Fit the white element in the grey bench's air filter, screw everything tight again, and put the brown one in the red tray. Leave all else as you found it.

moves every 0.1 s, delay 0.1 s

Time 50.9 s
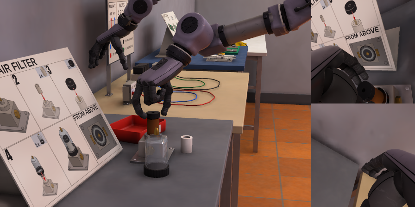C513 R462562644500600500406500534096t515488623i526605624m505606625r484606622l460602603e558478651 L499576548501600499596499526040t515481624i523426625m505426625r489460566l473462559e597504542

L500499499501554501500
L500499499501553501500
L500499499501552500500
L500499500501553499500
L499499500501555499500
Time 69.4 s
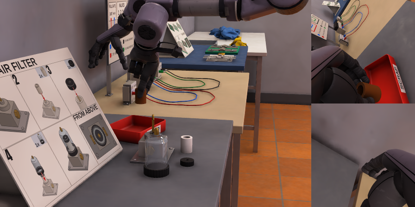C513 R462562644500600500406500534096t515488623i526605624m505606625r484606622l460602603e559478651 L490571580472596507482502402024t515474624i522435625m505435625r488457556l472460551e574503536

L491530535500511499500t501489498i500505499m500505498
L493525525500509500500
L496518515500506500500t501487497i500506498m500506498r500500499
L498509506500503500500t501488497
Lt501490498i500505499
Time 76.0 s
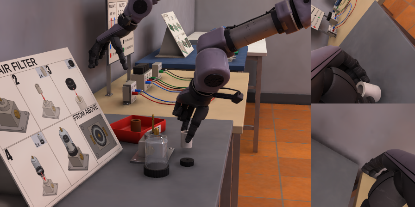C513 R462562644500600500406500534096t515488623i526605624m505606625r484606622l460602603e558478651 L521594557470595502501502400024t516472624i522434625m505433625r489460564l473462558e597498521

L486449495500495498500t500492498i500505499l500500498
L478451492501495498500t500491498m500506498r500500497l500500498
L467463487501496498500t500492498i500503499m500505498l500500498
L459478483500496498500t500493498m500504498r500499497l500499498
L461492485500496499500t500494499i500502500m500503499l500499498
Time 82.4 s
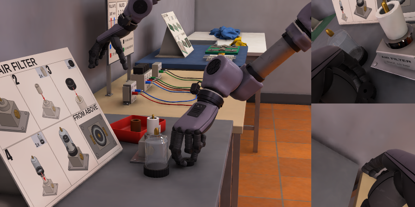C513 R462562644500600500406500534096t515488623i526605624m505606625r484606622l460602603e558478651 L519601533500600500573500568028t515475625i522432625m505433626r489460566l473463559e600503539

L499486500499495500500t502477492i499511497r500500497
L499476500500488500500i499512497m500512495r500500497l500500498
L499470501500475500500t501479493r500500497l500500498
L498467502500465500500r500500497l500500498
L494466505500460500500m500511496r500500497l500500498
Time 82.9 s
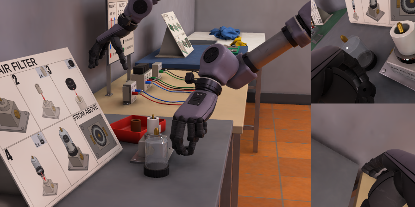C513 R462562644500600500406500534096t515488623i526605624m505606625r484606622l460602603e558478651 L519594533500600500564500577025t515472624i522432625m505433625r489460562l473463556e603502541

L491465506500458499500t502480494i499510497l500499498
L487467509500458499500t502481494r500499497l500499498
L484471511499458499500t502482495i499510498m500510497l500499498
L480477514499458499500i499509498
L475482517500458499500r500499499l500499499
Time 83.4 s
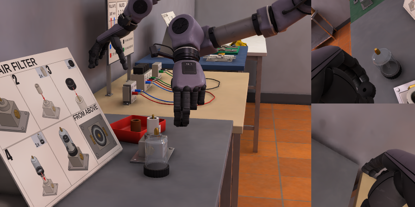C513 R462562644500600500406500534096t515488623i526605624m505606625r484606622l460602603e559478651 L514576536500600501492499600025t514472624i522432625m505433625r488459557l473462552e590505549

L471488519500458499500t502483496i499508498m500509497
L471495519500459499500t502484496r500499499l500499499
L474502517499463499500t502485496i499507498m500508497r500499499l500499499
L479504513500470499500t502486496
L490503507500484500500t502487496
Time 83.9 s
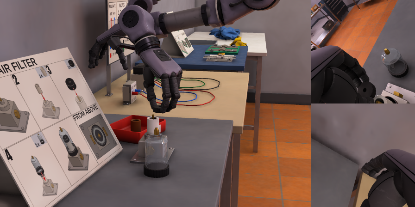C513 R462562644500600500406500534096t515488623i526605624m505606625r484606622l460602603e559478651 L501572545500600500429500570025t514473624i522432625m505433625r488458556l472460551e560502557

L497501502500495500500m500507497
Lt502485496
Lt502482495i499508498m500509497
L500500499500500500500t502479494i499510498m500510497
L501502499500499500500
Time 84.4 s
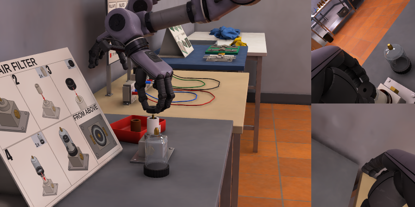C513 R462562644500600500406500534096t515488623i526605624m505606625r484606622l460602603e559478651 L498572547500600500419500559025t515473624i522432625m505433625r488457555l472460551e554500558

L500504500500496500500t502480494m500510496
L499508500500493500500t502482494i499509497
L499509501500492500500t502484496i499508498m500509497
L500506500m500508497
hold
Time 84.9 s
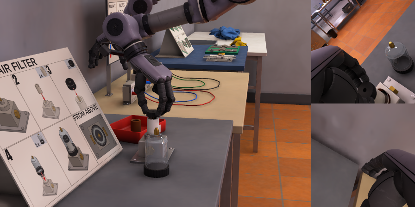C513 R462562644500600500406500534096t515488623i526605624m505606625r484606622l460602603e558478651 L498575547500600500415500552025t515473624i522433625m505433625r488457555l472460551e551499557

hold
L500501500500523501500t502485496i500507498
L500501500501545501500t501486497i500506499m500507498
L500501501500557500500t502488497
L500501501500559500500m500507498
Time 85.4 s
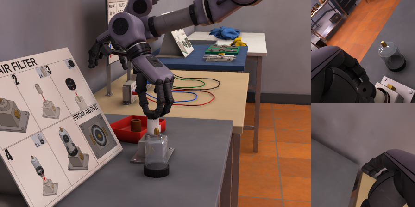C513 R462562644500600500406500534096t515488623i526605624m505606625r484606622l460602603e558478651 L498575547500600501432499574025t515473624i522432625m505433625r488457555l472460551e557501559

L500501501500559501500t501488497i500505499m500506498
L500501500500560501500t501490497
L500501500499560501500t501490498i500504499
L500501500499560501500
L501501500500559501500t502487497i500505499
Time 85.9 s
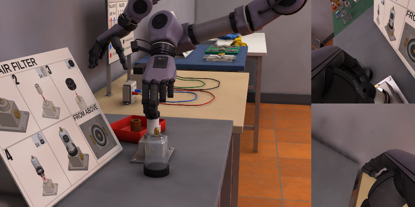C513 R462562644500600500406500534096t515488623i526605624m505606625r484606622l460602603e558478651 L498576547501600500528499596026t514474624i522433625m505433625r488457555l472460551e582505557

L501501500501559501500t502485496m500506498
L501501500501559501500
L501501500500558501500
L501500500500556501500
L500500500500553501500i500506498
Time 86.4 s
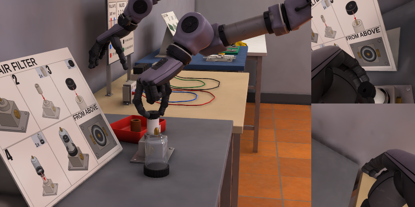C513 R462562644500600500406500534096t515488623i526605624m505606625r484606622l460602603e558478651 L499576548501600500597499525025t515473624i522433625m505433625r488457555l472460551e598503539

L500501499500551500500m500507498
L500501499501551500500t501485496
L500500500501552500500t501483496i499507499
L500500500501556500500t501481495m500508498
L500501500500559500500i499508498
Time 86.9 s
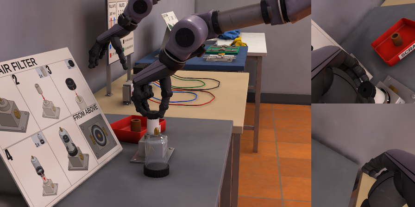C513 R462562644500600500406500534096t515488623i526605624m505606625r484606622l460602603e559478651 L499576547500600499580499439025t515473624i522433625m505434625r488457555l472460551e591498518

L500501500501559500500t501483495
L500501500501558499500t500485496i500507498m500507498
L499500500501559499500t500486497i500506499m500506498
L500500500500560499500t500487497
L500501500500560500500
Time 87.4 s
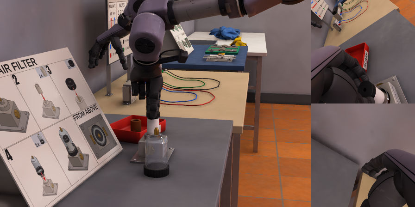C513 R462562644500600500406500534096t515488623i526605624m505606625r484606622l460602603e559478651 L499576547499600499490499400025t515473624i522432625m505433625r488457555l472460551e567496517

L499501500500560499500t500488497m500506498
L499501500500559499500t500489497i500506498
L499500501499561499500t500494499i500503499m500504499
L500500501499559500500t501500500i500501500m500501500
L500500501499548500500t500501500i500500501m500501500
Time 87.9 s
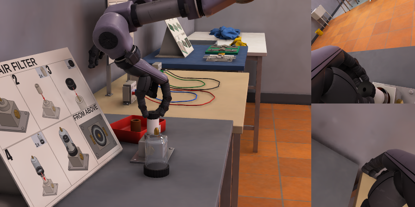C513 R462562644500600500406500534096t515488623i526605624m505606625r484606622l460602603e559478651 L498576547499600501409500458026t515473624i522432625m505432625r488457555l472460551e547497540

L500500501499527499500t500501500i500499500m500499500
hold
L500500499499502500500t500501500i500499500m500498500
Lt500504500i500496500m500495500
L500500500t500507500i500495500m500493500r500502504l500502504
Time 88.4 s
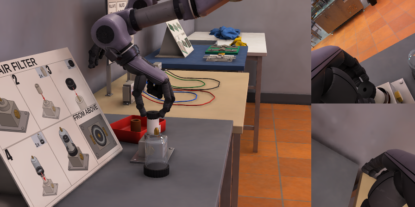C513 R462562644500600500406500534096t515488623i526605624m505606625r484606622l460602603e558478651 L498576547500600500400500501030t515475625i523430625m505431625r488457555l472460551e546497550

Lt500505500m500495500r500501505l500501504
Li500499500m500499500r500500507l500501505
L500500500500495500500r500501506l500501505
L501500499500475500500r500501505
L501500498500455500500r500502503l500501503
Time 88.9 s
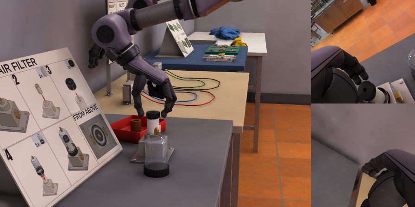C513 R462562644500600500406500534096t515488623i526605624m505606625r484606622l460602603e558478651 L498576547500600500400500499040t515481625i523426625m505425625r488458563l473462556e546497550

L501500497500443500500
L501500500501441500500
L501500501501441500500
L501500501501441500500
L501499501501442501500
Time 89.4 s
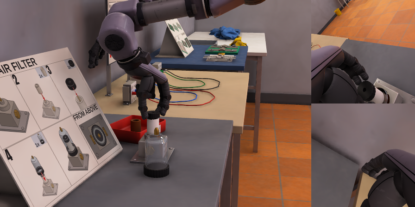C513 R462562644500600500406500534096t515488623i526605624m505606625r484606622l460602603e558478651 L498576547500600499440499420040t515481625i523426625m505426625r489460566l473463559e554497529

L502499501501442501500
L502500501502442501500
L500500501501441501500
L500500501501442501500
L500499502501442502500
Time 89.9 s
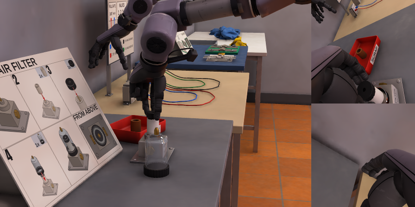C513 R462562644500600500406500534096t515488623i526605624m505606625r484606622l460602603e558478651 L499576547501600498536498407040t515481625i523426625m505426625r489460566l473463559e578496513

L500499502500443502500
L500499502500445502500
L499500502500446501500
L500500502499448501500
L499499502499446501500
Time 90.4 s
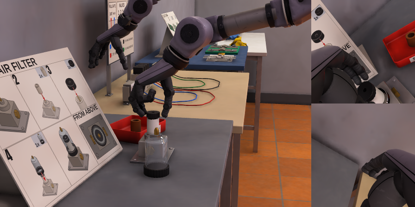C513 R462562644500600500406500534096t515488623i526605624m505606625r484606622l460602603e558478651 L499576547501600501598499478040t515481625i523426625m505426625r489460566l473463559e597501528

L499500502499444501500
L498500500499442501500
L498499500499442500500
L498499500499441500500
L498499500499442500500
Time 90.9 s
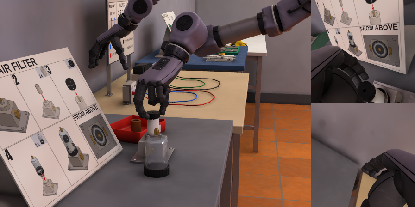C513 R462562644500600500406500534096t515488623i526605624m505606625r484606622l460602603e559478651 L498576548501600501572499569040t515481625i523426625m505426625r489460566l473463559e593505549

L499499500498441500500
L500499500499441499500t500499500i500501500m500501500
L500499500499442499500t500495500i500504500m500504500
L499499499500442499500t500494500i500505500m500505500
L499499499500443499500t500495500i500505500m500505500
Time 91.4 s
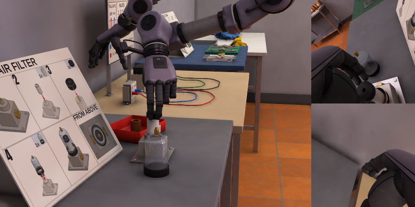C513 R462562644500600500406500534096t515488623i526605624m505606625r484606622l460602603e559478651 L498576547499600501477499597038t515480625i523427625m505427625r489460566l473463559e570504560

L500499499500442498500t500495500i500505500m500505500
L501498500500458498500t500495499i500503499m500503499
L500498500t501485496i499507498m500506497r500499498l500500498
L501500501500511499500t502477492i499511496m500511495r500500497
L500500501500537500500t502479493i499509497m500510496r500500497l500500497
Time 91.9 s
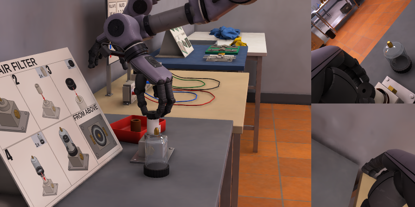C513 R462562643500600500406500534096t515488623i526605624m505606625r484606622l460602603e559478651 L498576547499600500416499555028t515474625i522432625m505431625r489460566l473463559e552499557

L500500501500553500500t502479493i499511497m500512496r500500497
L501500501500558500500t502478493i499512497r500500497l500500498
L501500501500559500500r500500497l500500498
L501500501500559500500t501479493i499511497m500511496r500499497l500500498
L501500501499559501500t501481494i499509498m500510497r500499497l500499498
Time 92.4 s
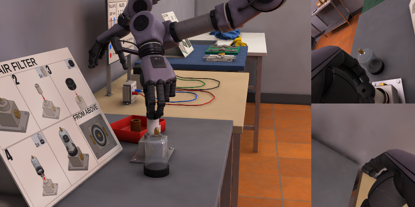C513 R462562644500600500406500534096t515488623i526605624m505606625r484606622l460602603e558478651 L498576547500600501484499599025t516472624i522433625m505432625r489460560l473463555e571504560

L501500500500558501500t501482495m500509497l500499498
L501500500500559501500t501483495i499508498r500499498l500499498
L501500500500558501500t501484495m500508497l500499498
L502500500500558501500t501485496i500507499m500507498r500499499
L502500499500558501500r500499499l500499499
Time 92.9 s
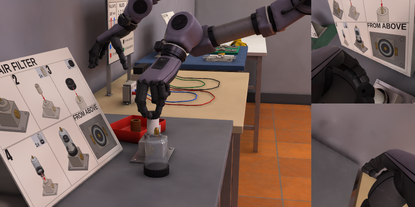C513 R462562644500600500406500534096t515488623i526605624m505606625r484606622l460602603e558478651 L498576548501600500576499565025t515473624i522434625m505432625r488458557l473461552e593505548

L501500499501558501500l500499499
L501500499501555500500t501486496
L501500498500554500500i500506498
L500500499500553500500t500487497m500506498
L500500498501555500500t500488497i500505498
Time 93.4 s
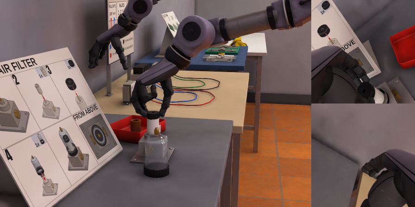C513 R462562644500600500406500534096t515488623i526605624m505606625r484606622l460602603e558478651 L499576548501600499596499474025t516473624i522434625m505433625r488457556l472460551e597501528

L500500498501557500500t500485496i500506498
L500500498501557500500t501483495i499507498m500507497
L499499499501558499500t501481495i499509498m500508497
L499499499501558499500t501480494m500509497
L499499499501559499500t501479494i499510498m500510497
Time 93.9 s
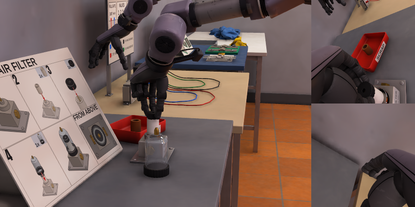C513 R462562644500600500406500534096t515488623i526605624m505606625r484606622l460602603e559478651 L499576547500600499531499405025t516473624i522433625m505432625r488457556l472460551e577496513

L498499499501559499500t500480494
L498500500500558499500t500482495m500510497
L498500500500559500500t500483495i499509497m500509497
L498499501500559500500t500485496i499508498
L498499501499559499500t500491498i500505499m500505499
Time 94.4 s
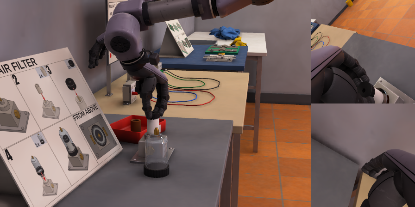C513 R462562644500600500406500534096t515488623i526605624m505606625r484606622l460602603e559478651 L499576547499600500435499424025t515472624i522433625m505432625r488457556l472460551e554497529

L498500501499559499500t500498500i500501500m500501500
L499499502499551499500t501500500i500499500m500499500
L500499502499529500500t500501500
L500500501499511500500i500499500m500499500
Lt499500500i500499500m500499500
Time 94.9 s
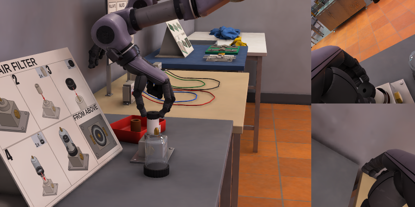C513 R462562644500600500406500534096t515488623i526605624m505606625r484606622l460602603e558478651 L498576547500600501400500499029t516475625i522431625m505431625r488457556l472460551e546497549

Lt499503500i500496500m500496500
Lt499506500i501495500m500495500r500502504l500501503
L500500500r500503506l500501504
Lm500499500r500502508l500501504
L500500500500484500500t500501500l500501505
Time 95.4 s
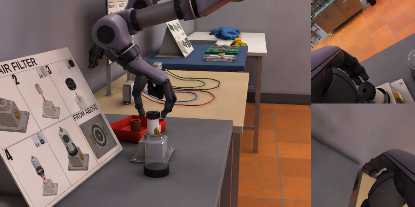C513 R462562644500600500406500534096t515488623i526605624m505606625r484606622l460602603e558478651 L498576547500600500400500501039t515480624i523426625m505426625r488459559l473461553e546497550

L501500500500462500500r500500504l500501504
L501500498500446500500l500501504
L501500499500441500500
L501500500501442500500r500500501
L501499500501441500500
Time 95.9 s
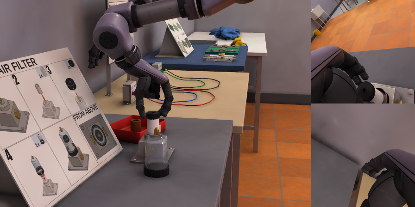C513 R462562644500600500406500534096t515488623i526605624m505606625r484606622l460602603e558478651 L498576547499600499419499441040t515481624i523426625m505426625r489460565l473462559e550497536

L501499500502442500500
L501500501502441501500
L501500501501442501500
L501499502501441501500
L500499502501441501500
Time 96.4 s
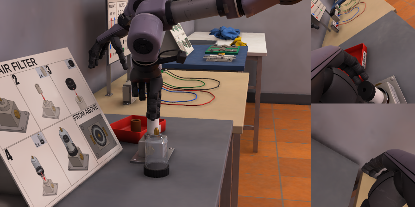C513 R462562644500600500406500534096t515488623i526605624m505606625r484606622l460602603e558478651 L499576547501600498508498400040t515481624i523426625m505426625r489460566l473462559e571496515

L500500502501441501500
L500500502500443501500
L500499502500445502500
L499499502500446502500
L499499501499447501500
